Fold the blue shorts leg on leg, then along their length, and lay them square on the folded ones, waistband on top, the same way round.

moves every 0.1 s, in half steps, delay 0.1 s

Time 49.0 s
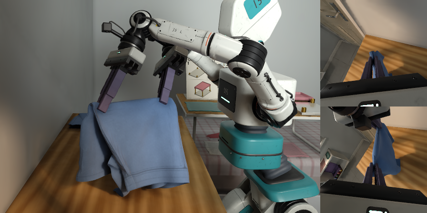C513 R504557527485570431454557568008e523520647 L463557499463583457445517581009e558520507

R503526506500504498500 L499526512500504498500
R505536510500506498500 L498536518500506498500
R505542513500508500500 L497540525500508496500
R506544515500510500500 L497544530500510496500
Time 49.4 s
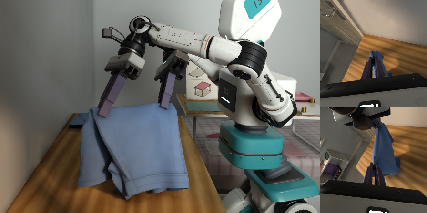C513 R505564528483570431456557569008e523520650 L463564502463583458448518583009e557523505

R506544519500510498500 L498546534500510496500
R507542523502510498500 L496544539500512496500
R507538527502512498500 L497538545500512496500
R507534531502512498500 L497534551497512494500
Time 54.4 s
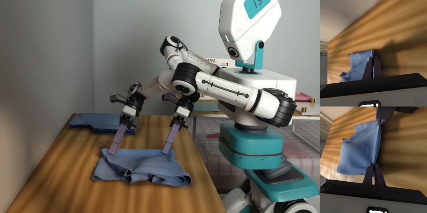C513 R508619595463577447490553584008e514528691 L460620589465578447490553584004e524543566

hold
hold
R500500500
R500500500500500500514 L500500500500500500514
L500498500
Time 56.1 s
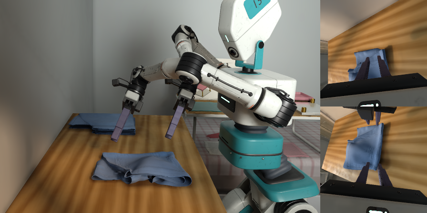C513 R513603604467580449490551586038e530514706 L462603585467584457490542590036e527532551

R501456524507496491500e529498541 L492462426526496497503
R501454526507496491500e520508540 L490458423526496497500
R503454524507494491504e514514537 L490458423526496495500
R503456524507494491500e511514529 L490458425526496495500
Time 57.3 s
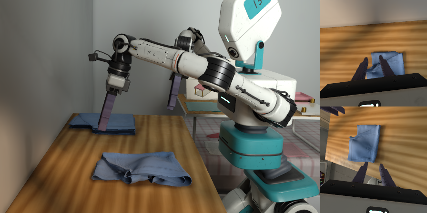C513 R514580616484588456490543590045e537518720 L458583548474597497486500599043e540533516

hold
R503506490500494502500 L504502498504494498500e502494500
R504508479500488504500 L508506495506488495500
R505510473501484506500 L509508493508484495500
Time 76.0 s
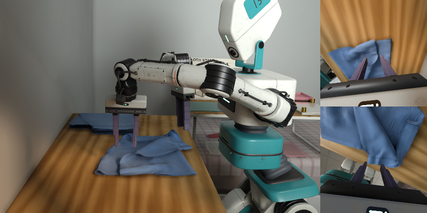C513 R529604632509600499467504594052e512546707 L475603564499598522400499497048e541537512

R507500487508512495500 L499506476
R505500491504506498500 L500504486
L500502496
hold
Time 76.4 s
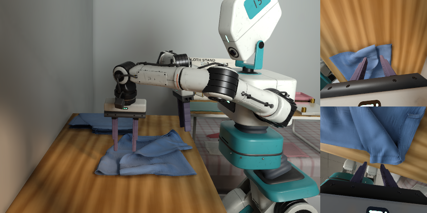C513 R530604630513599504475500597052e510545701 L475604559499598521400500497048e542538509

R500500500500500500500
R500500500
hold
hold
L498498500
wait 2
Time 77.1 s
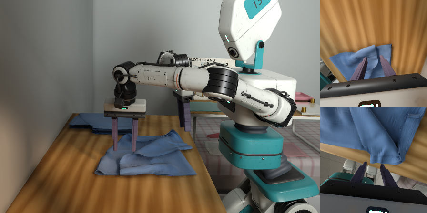C513 R530604630513599504475500597052e510545701 L475604559499598521400500497048e542538509

hold
R500528500 L500524504
R502556500 L499548508
R502566500 L497556508e487516505
R502562500 L497552508
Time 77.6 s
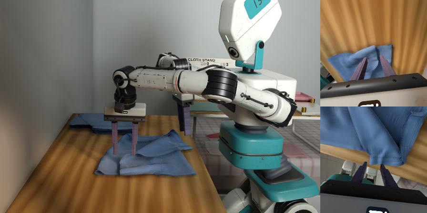C513 R530612630513599504475500597052e508550701 L475611561499598521400500497048e541541510

R502546500 L499538506
R500528498 L500526502
R500518500 L500520500
R500518500 L500520500
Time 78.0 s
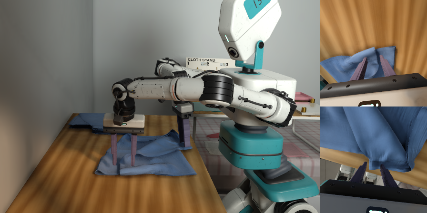C513 R530621629513599504475500597052e508554701 L475618562499598521400500497048e540544509

R500520500 L500520500
R500518500 L500518500
R500510500 L500510498
R500506500500500500494 L500504498498500500494
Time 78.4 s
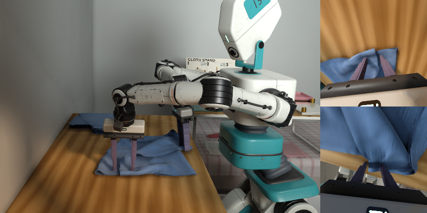C513 R530624629513599504475500597052e507555701 L475622562499598521400500497048e539545509

R500506502 L502502500
R500506504498500498488 L504500502500500500488
R501506506 L504500500
R501506506498500498493 L502500500500500500493
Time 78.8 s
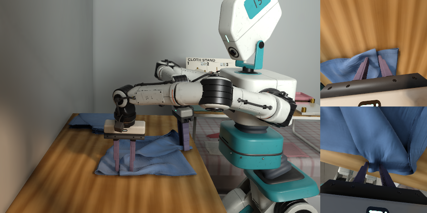C513 R530624630513599504475499597040e507555701 L475623562499598521400499497036e539545509

R501506508 L504500500
R501506506500500498494 L504500502500500500494
R501506508 L504500502
R501506506500500498494 L504500500500500500494
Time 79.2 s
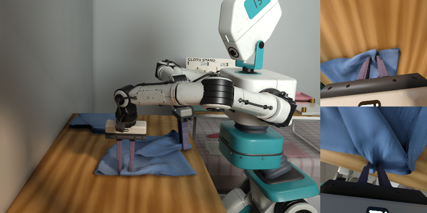C513 R530624631513599504475500597027e508556703 L476623562499598521400499497024e540545508

R501506508 L504500500
R503506508500500500494 L504500500500500498494
R503506508 L504500502
R503506508500500498494 L504500502500502500494
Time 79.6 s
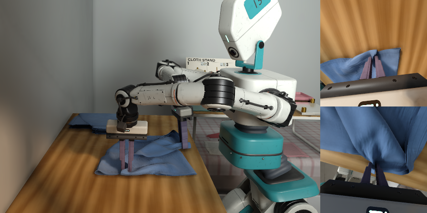C513 R530624632513599504475500597016e508556704 L477623561499598521400500497012e540545508

R501506508 L504500500500502500494
R501506508500500498495 L504500500500500500500
R501506508500500498495
R501508508
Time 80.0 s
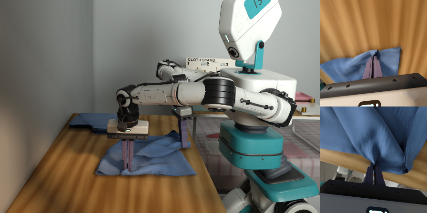C513 R530624633513599503475500597005e509556706 L478622562499598521400500498003e541545507

R501508508502500500500 L500502500
hold
R500508504502500500490
hold
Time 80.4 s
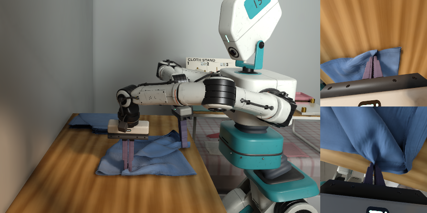C513 R530624634513599503475500597005e509556706 L478623562499598521400500497003e541545507

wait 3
L500502500
hold
hold
R500496504500496500500 L500494500
R501484506500490500500 L500486500
R500474504500486502500 L500480500
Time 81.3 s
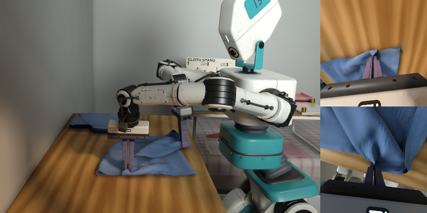C513 R530624634513599503474500596005e509556706 L478622562499598521400500498003e541545507

R500466504498484504500e504476504 L500476500
R499462508498482504500e507476507 L500474500
R497460510498482502500e509478507 L500470502
R497458512498478502500 L500468502
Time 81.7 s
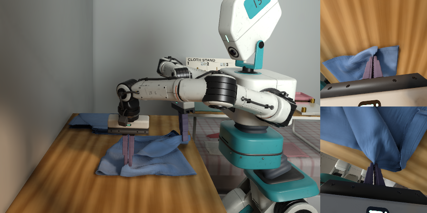C513 R530617635510599503463500593005e510551707 L478617562499598521400500497003e542542507

R496454515498476504500 L500466502e506480503
R494454517498476504500 L502466500
R492454519498474504500 L500464500
R491456525496472504500 L500462502
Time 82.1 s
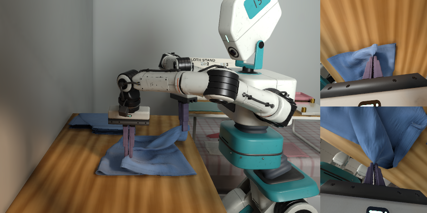C513 R529607638506600503447501585005e513547710 L478610562499598521400500497003e543539508

R489456531494470503500 L502462504
R484454540490468503500 L500464504500502500500
R479452549490468501500 L500464504500504500500
R476456555490468501500 L503462506500506500500
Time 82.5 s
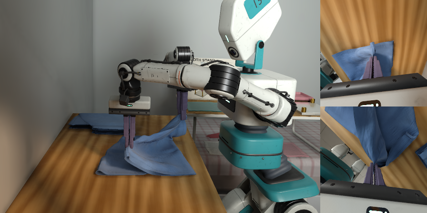C513 R526597645503600499429503571005e518547719 L479602562499598521400500498003e543536509

R472460557490466501500 L503464506500506500500
R470470556490466501500 L503466508500506500500
R467480552490468501500 L501466508500506500500e500480514
R468490544492472499500 L501468508498506500500
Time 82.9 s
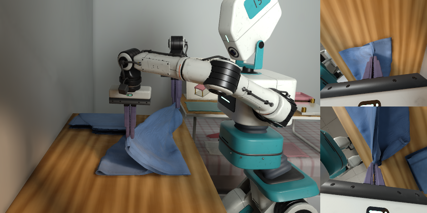C513 R519587659504599490413509548004e530552734 L479592564501598521400500503003e543532512

R470498537492476497500 L503470508498504500500
R469502531493480495500 L503472508500504500500
R471502529493482495500 L503476506500504500500
R473502527495484494500 L503478506498504500500
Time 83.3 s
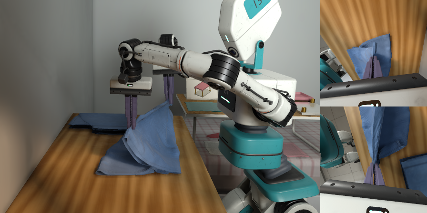C513 R513587666509598484407513533004e534556737 L480586567501598522400500507003e543530514

R475502525495484494500 L503478506498504500500
R476504521496486496500 L500482504
R478506518498488496500 L500486504498502500500
R482506516498490496500 L500486504498502500500
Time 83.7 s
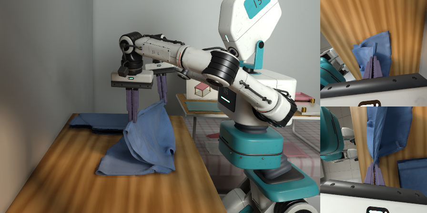C513 R507587670514597480404519521004e535558738 L481582569502598522400500510003e542528516

R483504512498492498500 L500488500
R491502507500494500500 L500494498
L500500496498500500500
R500502502
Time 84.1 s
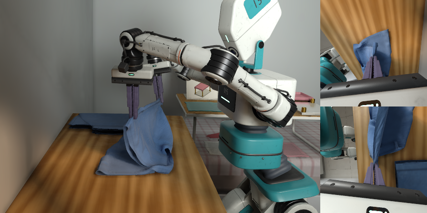C513 R504588673517596479403521515004e534559738 L481579570502598521401500511003e542527517

hold
R500502502
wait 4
R498494498 L505494491500498502500
R495484494502498504500e496488496 L511488489500498504500
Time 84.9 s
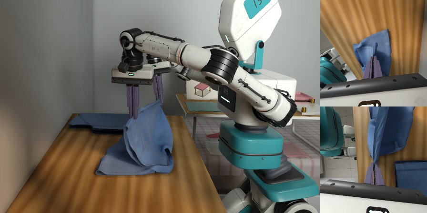C513 R504588673517596479403520514004e534559738 L481579570502598521401500511003e542528517

R495478490501496506500e497474494 L514484484500498504500
R493474489501496508500e497474494 L518482484500498504500
R489470487501496510500e491478489 L522478482503496506500
R490466485501496510500e491476489 L524474481503496508500
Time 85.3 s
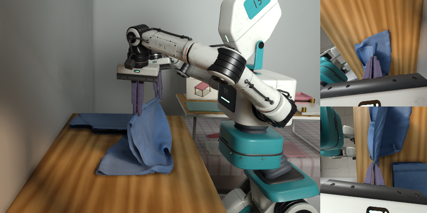C513 R502582670512597479402515511004e533554736 L486575568498597523401496510003e548526511

R488462481501494510500e495464488 L526472479503496508500
R486458479499494512500e497458486 L526472479503496506500
R486454477500494514500e494464485 L528470477505496508500
R486454477500494514500e490468481 L529470475505496508500
